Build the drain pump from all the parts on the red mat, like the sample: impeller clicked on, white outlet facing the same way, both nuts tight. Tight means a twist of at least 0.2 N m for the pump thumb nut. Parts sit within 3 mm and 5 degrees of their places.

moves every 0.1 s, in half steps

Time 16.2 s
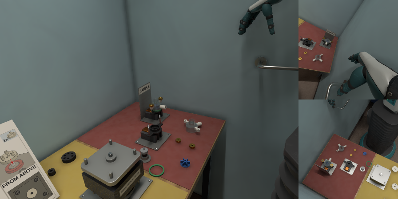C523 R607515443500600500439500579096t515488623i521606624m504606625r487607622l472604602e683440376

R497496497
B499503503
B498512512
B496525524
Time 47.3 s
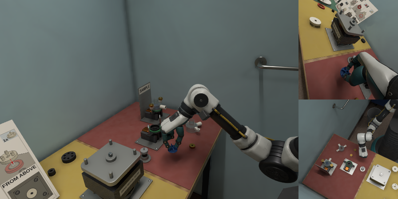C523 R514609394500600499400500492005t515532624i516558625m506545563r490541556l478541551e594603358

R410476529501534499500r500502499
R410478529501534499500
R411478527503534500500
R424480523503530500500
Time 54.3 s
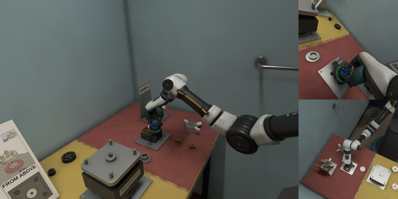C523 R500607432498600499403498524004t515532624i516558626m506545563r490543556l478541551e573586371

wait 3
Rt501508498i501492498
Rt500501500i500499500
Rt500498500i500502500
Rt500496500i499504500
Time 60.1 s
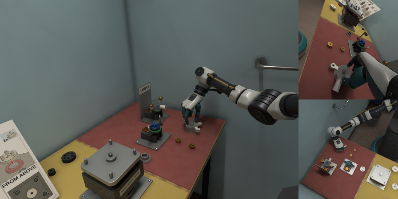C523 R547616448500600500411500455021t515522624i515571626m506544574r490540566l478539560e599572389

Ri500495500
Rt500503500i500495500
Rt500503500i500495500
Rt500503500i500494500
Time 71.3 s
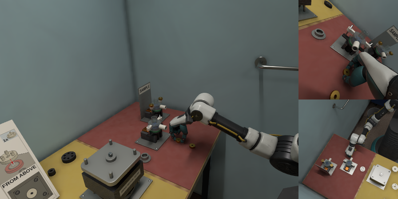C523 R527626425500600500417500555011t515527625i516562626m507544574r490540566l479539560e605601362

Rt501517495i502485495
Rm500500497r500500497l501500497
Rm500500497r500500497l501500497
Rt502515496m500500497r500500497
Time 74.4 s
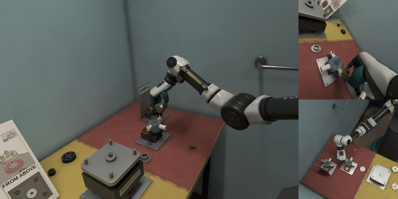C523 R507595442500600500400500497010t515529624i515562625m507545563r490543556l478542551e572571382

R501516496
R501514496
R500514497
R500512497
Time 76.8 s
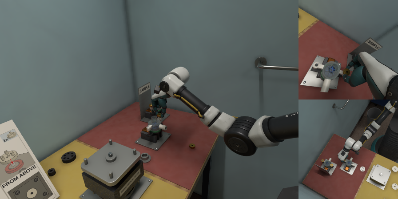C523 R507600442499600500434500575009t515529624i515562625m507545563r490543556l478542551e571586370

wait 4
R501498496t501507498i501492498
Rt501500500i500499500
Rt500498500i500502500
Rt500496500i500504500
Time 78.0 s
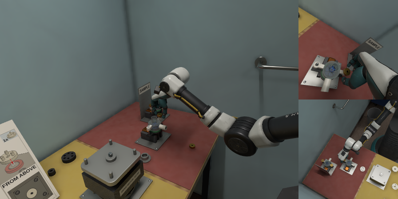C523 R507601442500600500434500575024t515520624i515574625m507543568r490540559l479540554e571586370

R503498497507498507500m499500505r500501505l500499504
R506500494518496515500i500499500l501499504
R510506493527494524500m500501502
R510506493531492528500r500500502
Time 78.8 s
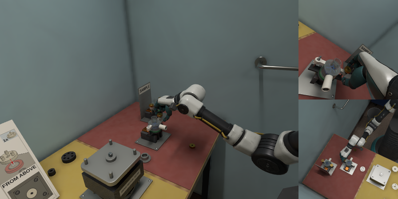C523 R509603442471592528434460563024t515520624i515574625m506543574r490541565l479539559e593600363

R541496487
R538498479
R524496467500500500500i501496500
R505496460i501493500
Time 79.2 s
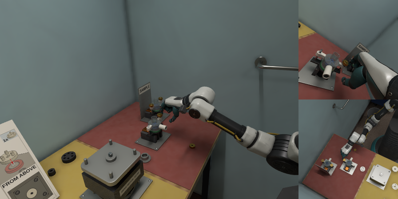C523 R516603439470591529434458562026t515520624i514578626m506543574r490540566l479539559e603601362

R484496462i502492499
R466496469
R455500486i502497500
R460498511i500501501
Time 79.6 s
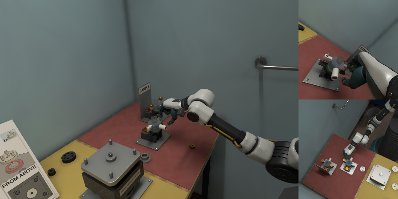C523 R512603434469590529434457562021t515520624i516568624m506543574r490540566l479539559e598603358

R480498528i500504501
R499496535i499504500
R519496532i499506500
R534496522i498505500
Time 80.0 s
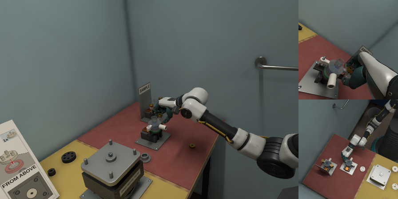C523 R509603440469591529434458562024t515520624i516574625m506543574r490540566l479539559e595601361

R541496504i498501500
R537496483i498497500
R522496469i499495500
R504496462i500494500
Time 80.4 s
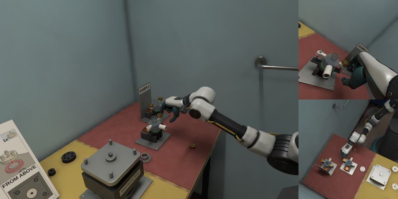C523 R516603439469591529434458562026t515520624i513579626m506543574r490540566l479539559e603601362

R486496463i501493500
R466496469i502492499
R455496483i502494499
R458496509i501501500
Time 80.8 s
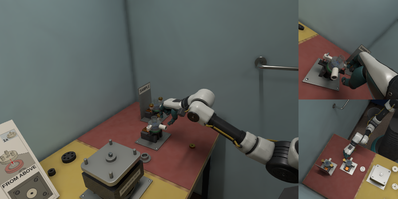C523 R512603434469591529434458562021t515520624i515568624m506543574r490540566l479539559e598603358

R477498528i500503501
R497498537i499506501
R519496532i499505501
R531496520i499505500
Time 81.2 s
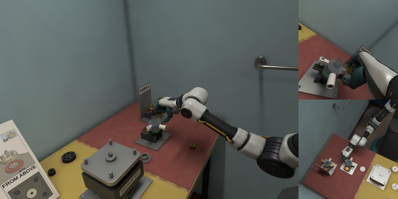C523 R509603440469591529434458562023t515520624i516573625m506543574r490540566l479539559e595601361

R537496511i499502500
R531494508
R518494507i499497500
R507496504i500498500
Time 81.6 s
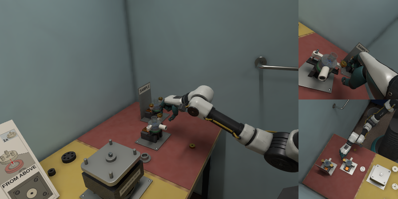C523 R515603443469591529434458562024t515520624i515575625m506543574r490540566l479539559e602599365

hold
hold
Ri500499500
hold
hold
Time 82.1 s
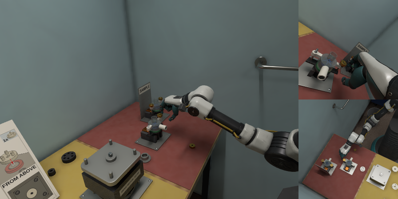C523 R515603443469591529434458562024t515520624i515574626m506543574r490540566l479539559e602599365

R504496476
R507496456
R500496449
R486496458
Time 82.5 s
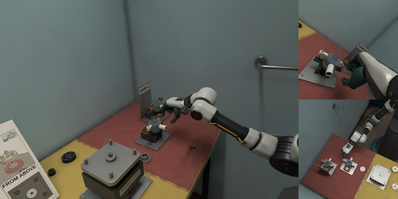C523 R517603437470591530434458562023t515520624i514573625m506543574r490540566l479539559e604601362

R467496470
R459498487
R462496510i501503500
R473498527i500506501
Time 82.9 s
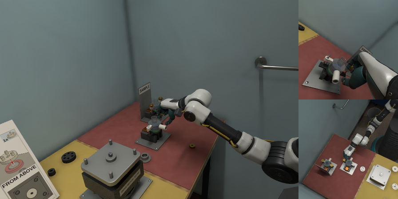C523 R510603435469591529434458562021t515520624i516568625m506543574r490540566l479539559e596603358

R492498537i500508501
R513496538i499508501
R530494524i498506500
R538494507i498501500
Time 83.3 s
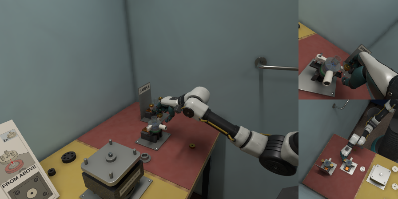C523 R512603441469591529434458562026t515520624i515579626m506543574r490540566l479539559e597600362

R535494484i499499500
R524496470i500495500
R505496463i500494500
R487496462i501492499
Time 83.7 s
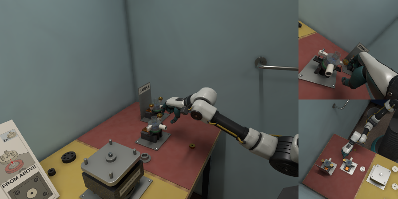C523 R517603437470591530435458563026t515520624i513579626m506543574r490540566l479539559e604601361

R467496470i502492499
R452498480i502493499
R455502506
R470502527i501502501
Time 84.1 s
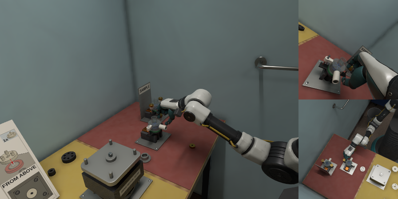C523 R510603434469591529434458562021t515520624i515569624m506543574r490540566l479539559e596603358

R495498537i500503501
R514496537i499506501
R531496522i498505501
R538494507i498501500
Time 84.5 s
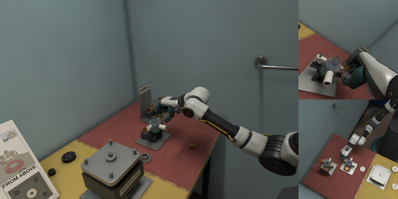C523 R512604441469591529434458562026t515520624i515578626m506543574r490540566l479539559e597600362

R535494484
R524494470i500495499
R505496460i501494499
R487496462i502494499
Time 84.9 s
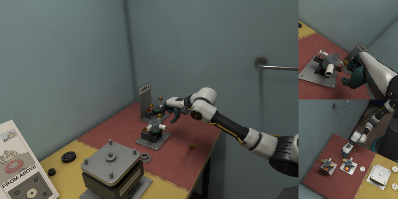C523 R517603437470591530434458563024t515520624i514574625m506543574r490540566l479539559e604602361

R469496472i502495500
R458498486
R462498510
R475498526i500504501
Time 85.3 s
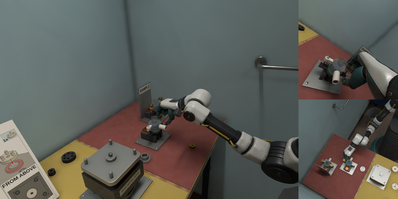C523 R509603435469591529434458562021t515520624i516568625m506543574r490540566l479539559e596603358

R496496535i499505501
R516496535
R534494531i498506500
R543494522i498502500
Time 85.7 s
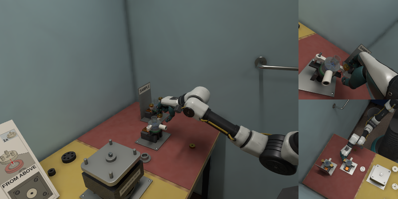C523 R512603442469591529434458562024t515520624i515575626m506543574r490540566l479539559e597600363

R533494510
Ri500499500
Ri501498499
hold
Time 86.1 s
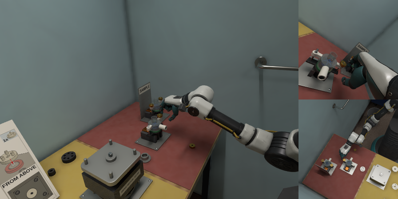C523 R515603443469591529434458562024t515520624i515574625m506543574r490540566l479539559e602599365

Ri500499500
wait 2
Ri500499500
R501496493
R504498476
R507498459
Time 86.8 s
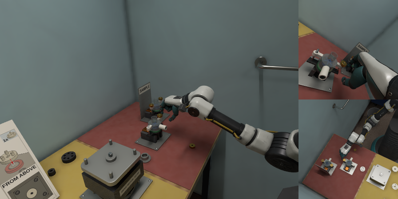C523 R516603442469591529434458562024t515520624i515574625m506543574r490540566l479539559e603600364

R498498453
R487496456
R474496461
R469496466
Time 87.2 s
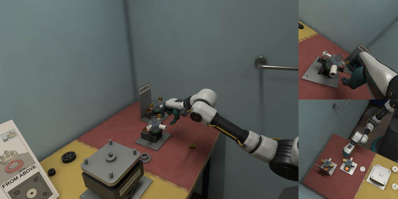C523 R515604434469591529434458562023t515520624i515572625m506543574r490540566l479539559e601603358

R480496480
R494496492
hold
hold
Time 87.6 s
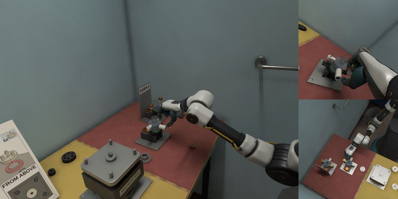C523 R512603431469591529434458562023t515520624i515573625m506543574r490540566l479539559e598604356

hold
R500474497t500502500i500497500
R504454493t500508499i501492499m500500498r500500498l500501499
R530462479500504500500t500503500i500496500m500501500r499500500l500501500
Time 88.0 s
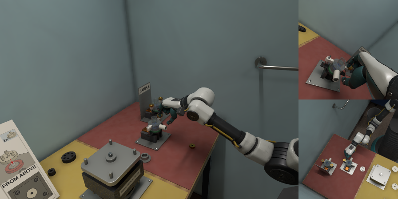C523 R512599431469591529434458562020t515522624i515570625m506543574r490540565l479539559e598603358

R556494460499508499500t500499500i500501500m500500501r500500501
R575522450499512496500l500500501
R575532447499512496500m500500501
R575538447499512496500
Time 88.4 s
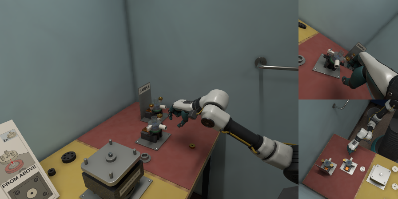C523 R525602423473591530438459567021t515522624i516571625m506543574r490540566l478540560e613605354

R575540447497510497500
R576540449497510497500
R572538450499510496500
R563532456499510496500
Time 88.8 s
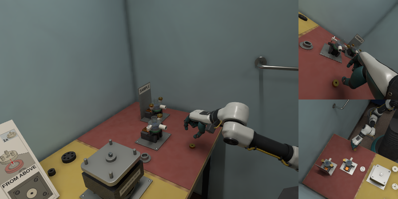C523 R541610413477592531442462572021t515521624i516571625m506544574r490540566l478539560e633604347

R549524464499508499500
R525514480
R508506491
hold
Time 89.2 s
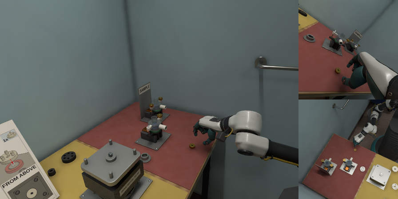C523 R548614409479593531445462574021t515521624i516571625m506544574r490540566l478539560e642601343

hold
hold
hold
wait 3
R497498500
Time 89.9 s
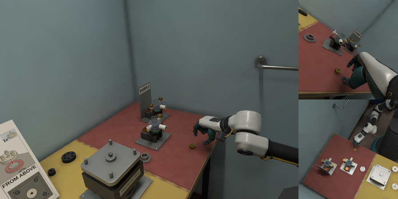C523 R548614409479593531444462574021t515521624i516571625m506544574r490540566l478539560e642601343

hold
hold
hold
R493502501494500494500
R486506506487500490500
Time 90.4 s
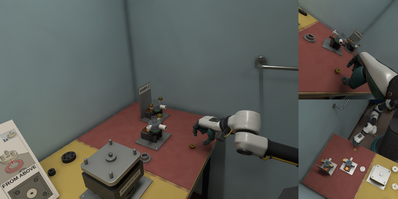C523 R547615409480593530444464574021t515521624i516571625m506544574r490540566l478539560e640601344

R477508511479500485500
R475510514474500483500
R473512516472500480500
R475514514472500480500
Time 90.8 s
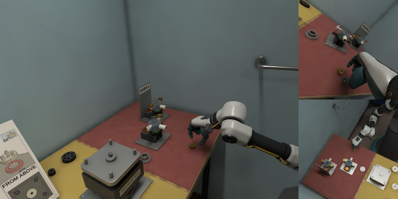C523 R543618412491599514441483579021t515521624i515571625m506544574r490540566l478539560e627604349

R477520511474500483500
R483530509480500489500
R492532503490500493500
R497526500
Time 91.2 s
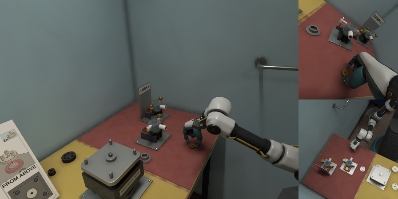C523 R540624413500600500440500580021t515521624i515571625m506544574r490540566l478539560e617606352

R500512497
hold
hold
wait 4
R501496499
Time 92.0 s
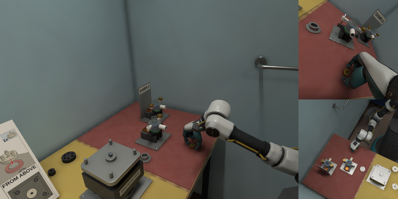C523 R540626413500600501440500580021t515521624i515571625m506544574r490540566l478539560e616606351

hold
hold
R500496497
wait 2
Rt500504500i500496500
hold
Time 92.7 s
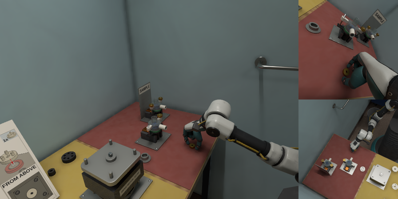C523 R540625413500600501440500580021t515522624i516571625m506544574r490540566l478539560e617606351

Rt500504500i500496500
Rt500503500i500495500
Rt500503500
Ri500495500
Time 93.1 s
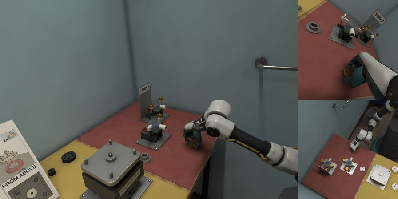C523 R540625413500600501440500580013t515526624i516565626m506544574r490540566l478539560e617606351

Rt500503500i500495500
Rt500502500i500497499
Rt500508498i501491497m500500498r500500498l501500498
Rt501514496i502486495m500500497r500500497
Rt501515495i502486495l501500497
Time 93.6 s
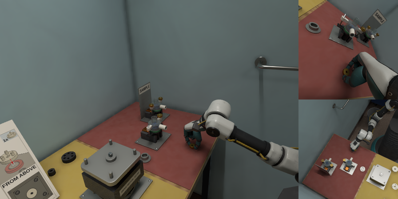C523 R540626413500600501440500580011t515528624i516563625m506544573r490540565l479539558e617606351

Rt501516496i502485496m500500497r500500497
Rt501512497i502488496m500500497r500500497l500500498
Rt500507499i501492498m500500497l500500498
Rt501506499i501494498m500500497r500500497l500500498
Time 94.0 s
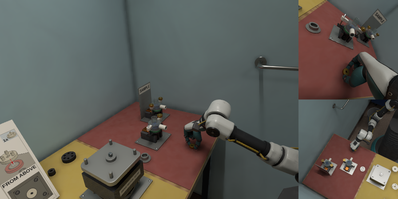C523 R540626413500600501440500580011t515528624i516563625m506544569r491540561l479540556e617606351

R500492497m500500497l500501498
R500470497m500500497r500501497l500501498
R496444499500498500500m500500497l500501498
R477422503500488500500
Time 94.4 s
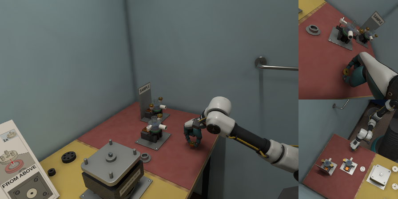C523 R540621413500600500440500580011t515527624i516563625m507544566r491541558l479541553e616605353

R456418507500476500500r499501499
R439428510500466500500
R434446510500460500500
R432456509500460500500
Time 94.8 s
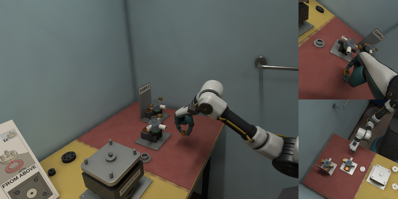C523 R530607415500600500424500566011t515527624i516563625m507544565r490541558l479541553e604602361

R434458510500460500500
R434458510500460500500r500501499
R434460510500460500500t501508498m500501499
R434460510499460501500t501510498i501492498l500501499
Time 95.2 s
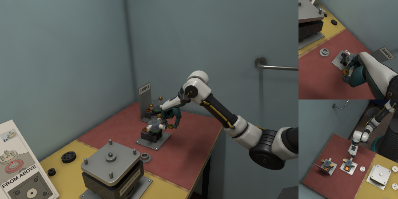C523 R516600417501600500409501542011t515527624i516563625m507544565r490542557l478541552e588596366

R434458510500462503500t500511497i501490497r500501499
R434458510501462501500t501512497i502488497m500500499
R432460509501460501500t501513496i502487496l500500499
R434464510500460500500t502515496i503485496
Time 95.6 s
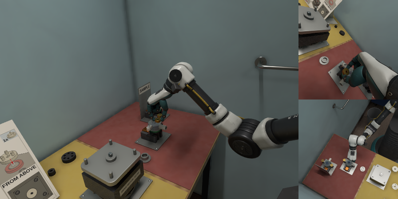C523 R502593420500600500401500516011t515528624i516563625m507545563r490543556l478542551e573587370

R438474509500464500500i502485495
R459498504501476501500
R482522501501488501500
R499522499
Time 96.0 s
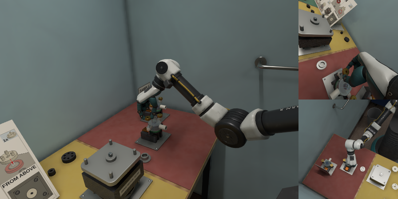C523 R493592422500600500400500497010t515529624i515562625m507545563r490543556l478542551e564579371

Rt501510497i502490497r500500499
Rt500506499i501495499
Rr499500500
Rm500500501r500500501l501500501
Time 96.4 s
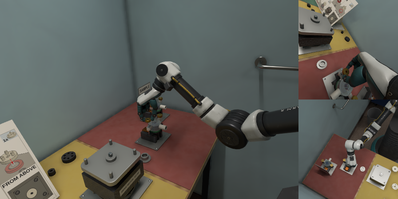C523 R494594422500600500400500497011t515528624i516563626m507545563r490543556l478542551e564580371

R500498497
hold
hold
hold
R500502497
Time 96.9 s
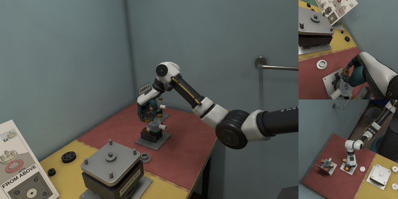C523 R493594422500600500400500497011t515528624i516564626m507545564r490543557l478542552e564580371

R500508497
R500514497501500501500
R499514499
R500514497
